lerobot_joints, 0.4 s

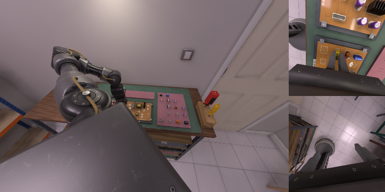R joints -25 136 24 109 -66 35 137, 451 -444 385, 0 0 -100, 0 -100 0, 110. L joints 78 96 -113 125 -59 -18 72, 227 529 57, 0 0 -100, 67 74 0, 10. Torso joints 837. Base. Head 54 47. Camera 97 65 683, 40 56 -73, 81 -59 0
{"right_j1.pos": -25.0, "right_j2.pos": 136.1, "right_j3.pos": 24.5, "right_j4.pos": 108.7, "right_j5.pos": -66.3, "right_j6.pos": 35.3, "right_j7.pos": 136.6, "right_grip.pos": 100, "left_j1.pos": 77.6, "left_j2.pos": 95.9, "left_j3.pos": -113.1, "left_j4.pos": 125.1, "left_j5.pos": -59.1, "left_j6.pos": -18.5, "left_j7.pos": 71.7, "left_grip.pos": 9, "t1.pos": 836.5, "forward.pos": 0.0, "left.pos": 0.0, "turn_left.pos": 0.0, "pan.pos": 54.0, "tilt.pos": 46.6}

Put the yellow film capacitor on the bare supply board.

{"right_j1.pos": -25.0, "right_j2.pos": 136.1, "right_j3.pos": 24.5, "right_j4.pos": 108.7, "right_j5.pos": -66.3, "right_j6.pos": 35.3, "right_j7.pos": 136.6, "right_grip.pos": 100, "left_j1.pos": 76.9, "left_j2.pos": 95.3, "left_j3.pos": -114.0, "left_j4.pos": 124.4, "left_j5.pos": -57.4, "left_j6.pos": -18.9, "left_j7.pos": 71.2, "left_grip.pos": 0, "t1.pos": 836.5, "forward.pos": 0.0, "left.pos": 0.0, "turn_left.pos": 0.0, "pan.pos": 53.8, "tilt.pos": 46.6}
